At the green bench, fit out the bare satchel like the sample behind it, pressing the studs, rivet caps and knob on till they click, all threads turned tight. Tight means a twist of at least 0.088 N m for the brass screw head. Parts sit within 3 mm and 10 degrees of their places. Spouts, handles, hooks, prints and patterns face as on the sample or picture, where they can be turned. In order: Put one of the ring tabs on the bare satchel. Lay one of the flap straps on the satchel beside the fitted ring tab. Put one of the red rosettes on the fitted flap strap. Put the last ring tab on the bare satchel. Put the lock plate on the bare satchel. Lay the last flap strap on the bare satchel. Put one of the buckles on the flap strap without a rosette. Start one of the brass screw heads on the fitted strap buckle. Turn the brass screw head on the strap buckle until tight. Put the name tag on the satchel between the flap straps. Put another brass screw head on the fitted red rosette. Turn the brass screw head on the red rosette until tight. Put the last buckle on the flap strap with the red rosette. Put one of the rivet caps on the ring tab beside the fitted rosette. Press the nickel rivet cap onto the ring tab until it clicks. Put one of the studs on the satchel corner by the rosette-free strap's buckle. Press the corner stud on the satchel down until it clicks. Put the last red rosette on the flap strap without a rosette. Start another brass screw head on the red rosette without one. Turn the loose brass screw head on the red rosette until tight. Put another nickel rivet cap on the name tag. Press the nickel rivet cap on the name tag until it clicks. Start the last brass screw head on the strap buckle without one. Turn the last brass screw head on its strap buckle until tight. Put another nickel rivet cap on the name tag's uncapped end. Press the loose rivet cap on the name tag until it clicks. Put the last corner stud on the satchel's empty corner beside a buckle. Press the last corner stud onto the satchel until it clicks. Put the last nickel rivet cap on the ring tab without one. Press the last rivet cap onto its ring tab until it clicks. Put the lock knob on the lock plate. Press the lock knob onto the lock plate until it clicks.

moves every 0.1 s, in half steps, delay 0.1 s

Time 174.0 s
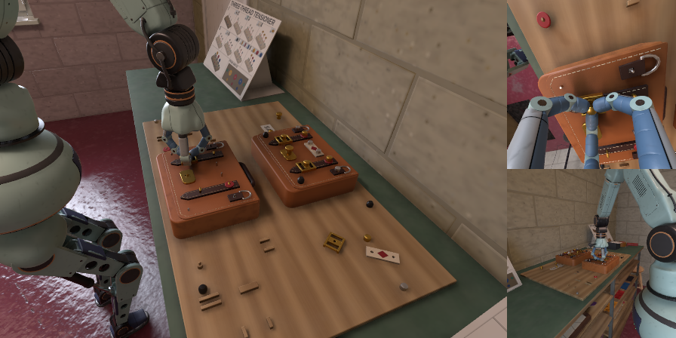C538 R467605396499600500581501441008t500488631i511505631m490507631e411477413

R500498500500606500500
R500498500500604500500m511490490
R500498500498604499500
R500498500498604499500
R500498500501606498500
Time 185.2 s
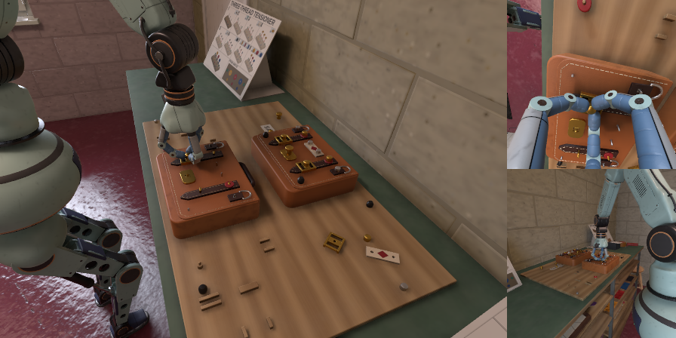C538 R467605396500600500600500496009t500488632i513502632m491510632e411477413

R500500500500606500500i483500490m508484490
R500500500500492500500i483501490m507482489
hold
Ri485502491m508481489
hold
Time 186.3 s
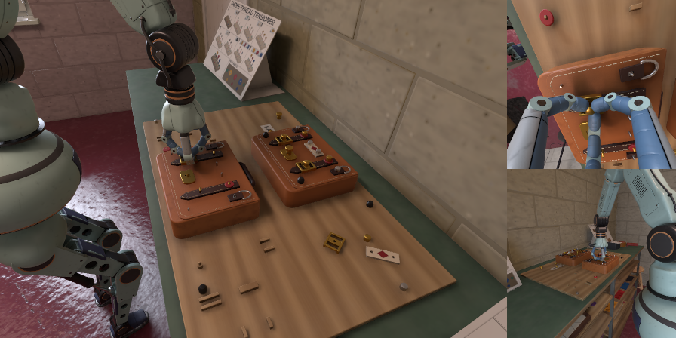C538 R467605397500600500595500468011t500486633i511504632m490511632e411477413

R499502497500462500500
R500500500500476500500i500501499m499501500
R500500500500488500500
hold
hold
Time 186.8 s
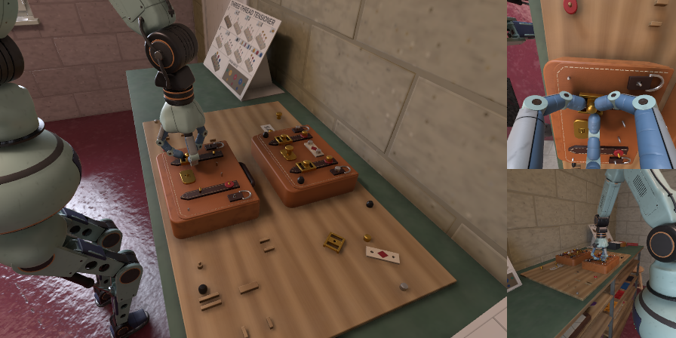C538 R467605396500600500600500491018t500482632i514506631m487513632e411477413

R500500500500504500500t500504501i500502501m500495501
R500500500500508500500t500505500m502494500
R500500500500512500500t500505500m502495500
R500502500500516500500t500505500m504497500
R500500500500526500500t500499500m501499500
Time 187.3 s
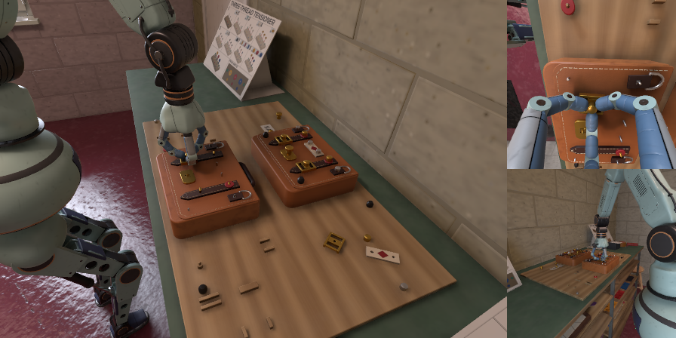C538 R467605396500600500599500484013t500487633i514508632m488507632e411477413

R500500500500536500500t500505496i492496495m507495495
R500502500500548500500t500511491i484491488m515490487
R500500500500556500500t500513490i483490486m516490485
R500498500500558500500t500511492i484492488m514491487
R500498500500558500500
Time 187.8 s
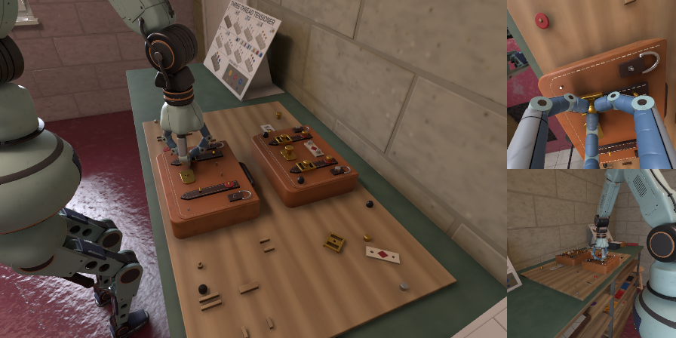C538 R467605396500600500587500450009t500488631i513506631m491507631e411477413

R500500500500560500500m513490488
R500500500500560500500i482495488
R502500501500558500500t500512492i481495487m513488487
R502500501500556500500t500514490i478495484m514485484
R501500498500544500500t500516488i476495482m516483482
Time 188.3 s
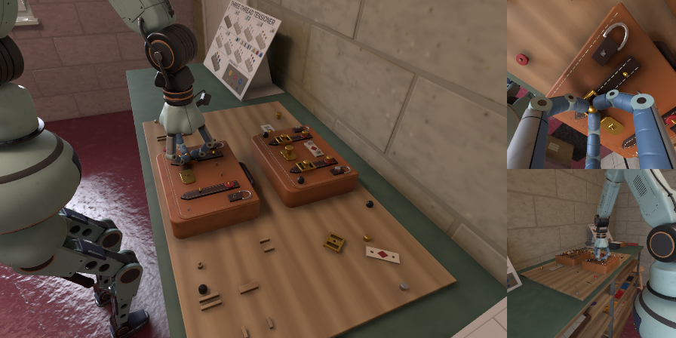C538 R467605396500600500544500410010t500488632i514502631m492510631e411477413

R501500498500530500500t500516487i475495481m516482480
R501500498500522500500m516481480
R501500498500520500500i474496480
R501500498500520500500
R500500500500494500500i474497480m515479480
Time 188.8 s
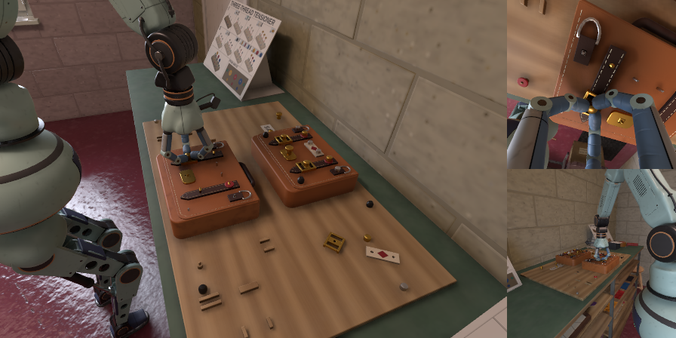C538 R467605396500600500521500402010t500488632i514502631m493510631e411477413

hold
Ri474498480m515478480
hold
hold
R500500500500502500500t500511492i481498488m512485487
Rt500503498i495500498m503496498
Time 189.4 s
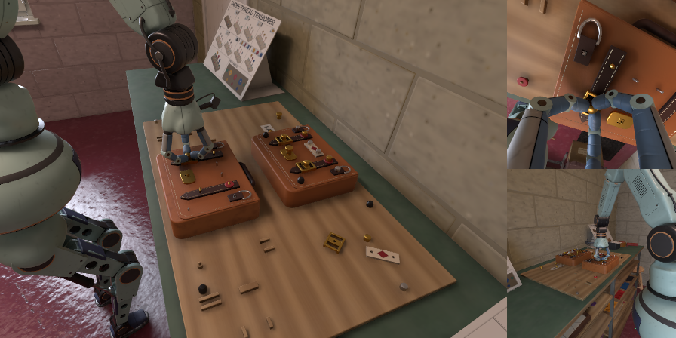C538 R467605396500600499523499403010t500488632i514502631m492510631e411477413

Rt500498500i501501500m499501500
Rt500496500i503502500m497502500
Rt500494500i505504500m494502500
Rt500494501i504506501m492501501
Rt500496501i501505501m494499501
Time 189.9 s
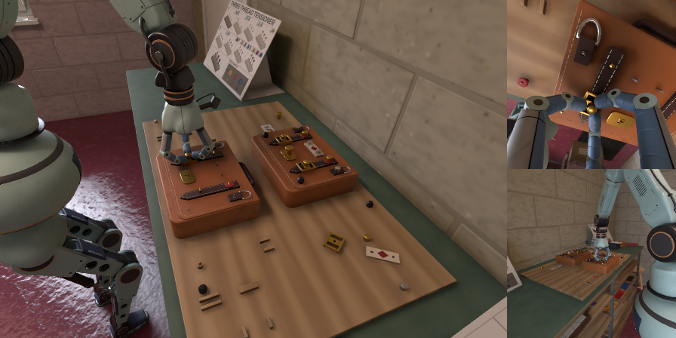C538 R467605396500600499523500403018t500483632i518504631m489512631e411477413

Rt500499501i499503501m496498501
R500500500i498502501
Rm498498500
Rt500499500i499501500m499499500
hold
Ri500501500
R500496500
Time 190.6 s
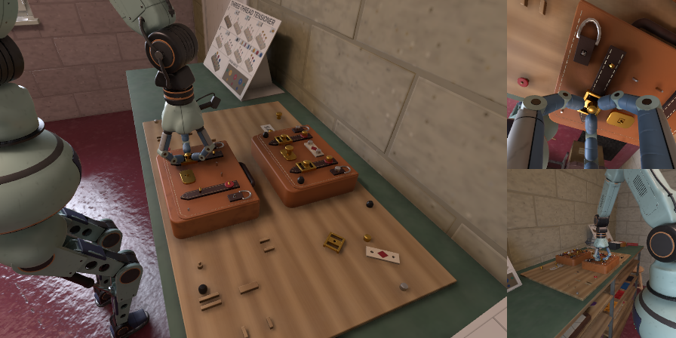C538 R467605396500600499523500403022t500480632i516509632m483509632e411477413

R498480499
R498460499t500501500
R500442500
R499434502
R501432503
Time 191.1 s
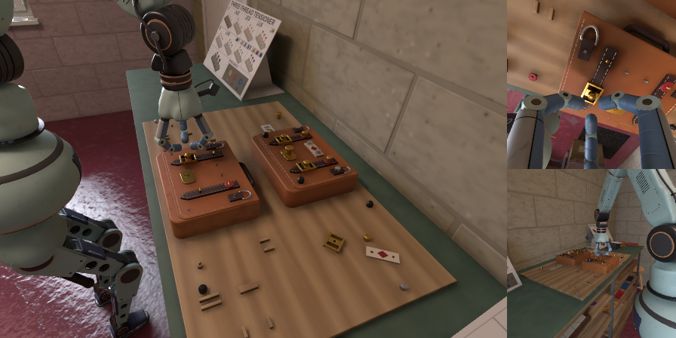C538 R467595396500600499523499403022t500481632i516510632m483509632e406474414

R501438503
R499454502
R499470502
R500486500
hold
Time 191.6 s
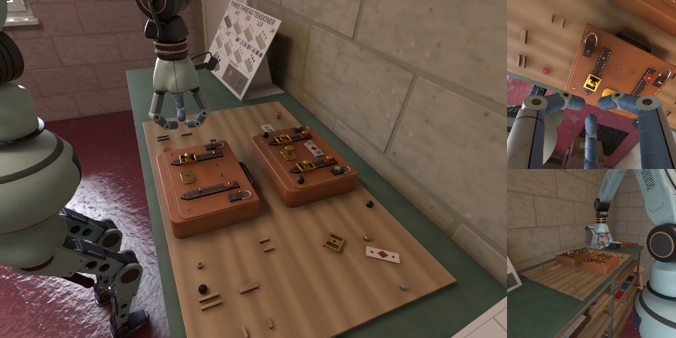C538 R467583397500600499523499403022t500481632i516510632m483509632e397469415

hold
hold
B500499500
B499497500
B497493500
B496490500
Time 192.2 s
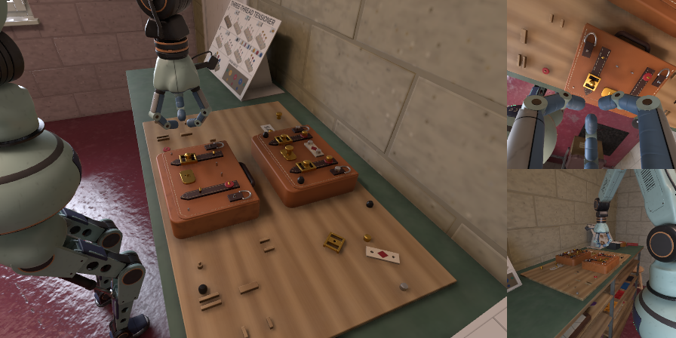C538 R467582396500600499523499403022t500481632i516510632m483509632e398469414

B495487500
B495483500
B494480500
B492478500
B491476500
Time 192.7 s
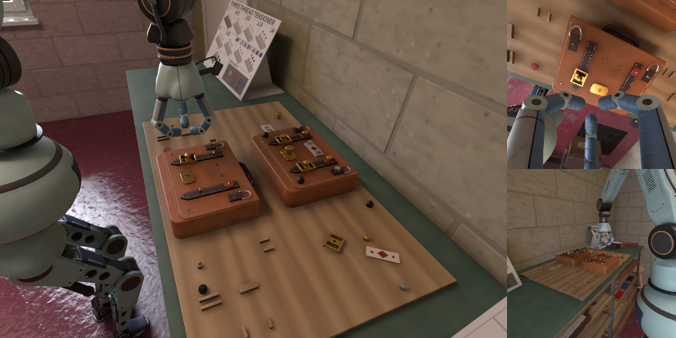C538 R470582387500600499523499403022t500481632i516510632m483509632e400469407

B490473501
B490470501
B489469500
B488467500
B487465500
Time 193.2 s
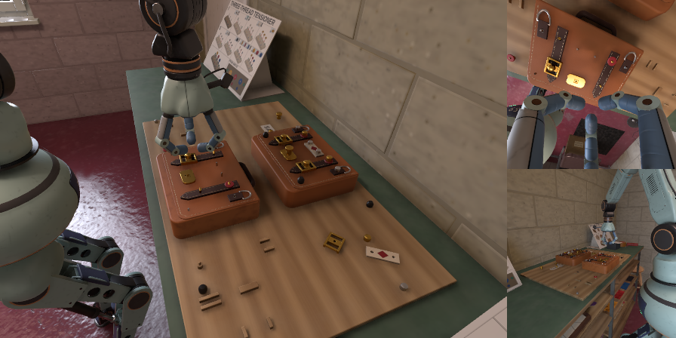C538 R476583372500600499523499403022t500481632i516510632m483509632e406469392

B487463500
B487463500
B487462500
B486461500
R500500500 B486460501
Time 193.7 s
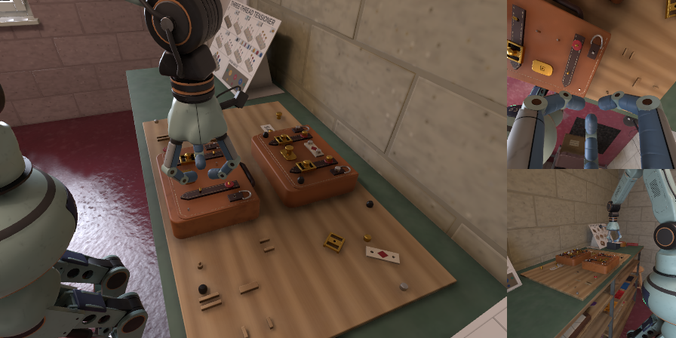C538 R484582352500600499523499403022t500481632i516510632m483509632e413469373

B486460501
B486460500
B486461500
B487462500
B487463500
